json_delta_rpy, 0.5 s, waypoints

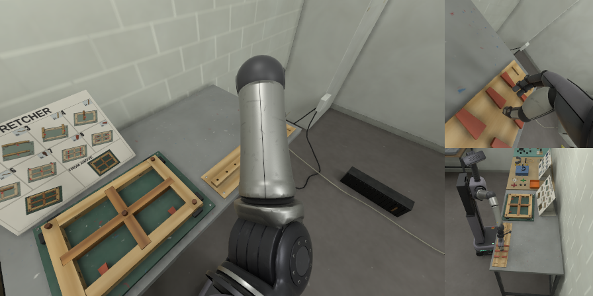R 262 -678 60, 0 0 -100, -16 -99 0, 32, tips 13 17 105, 20 61 105, 5 61 106, -8 34 55. Base. Head -56 48. Camera 94 -69 588, 37 -55 -75, -83 -56 0

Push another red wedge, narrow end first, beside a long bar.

{"arm": {"position": {"x": 1.0, "y": -2.7, "z": -43.8}, "rotation": {"roll": 0.1, "pitch": -0.1, "yaw": -1.3}, "thumb": {"thumb_x": 0.2, "thumb_y": 0.5, "thumb_z": 0.0}, "middle": {"middle_x": 0.0, "middle_y": 0.4, "middle_z": -0.1}, "ring": {"ring_x": 0.0, "ring_y": 0.1, "ring_z": -0.5}}, "base": {"forward": -0.1, "left": 0.0, "turn_left": 0.0}}
